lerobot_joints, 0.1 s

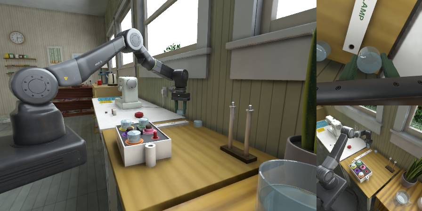R joints -4 71 38 0 71 -5, 780 -18 69, 0 0 -100, -14 99 0, 46. Torso joints 450. Base. Camera 13 -668 298, 65 73 -19, 74 -67 -1
{"j1.pos": -3.7, "j2.pos": 70.8, "j3.pos": 38.1, "j4.pos": 0.2, "j5.pos": 70.8, "j6.pos": -4.7, "grip.pos": 42, "t1.pos": 449.9, "forward.pos": 0.0, "left.pos": 0.0, "turn_left.pos": 0.0}

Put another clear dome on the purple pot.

{"j1.pos": -2.9, "j2.pos": 62.5, "j3.pos": 52.5, "j4.pos": 0.2, "j5.pos": 64.7, "j6.pos": -4.5, "grip.pos": 38, "t1.pos": 449.8, "forward.pos": -0.1, "left.pos": 0.2, "turn_left.pos": 0.0}
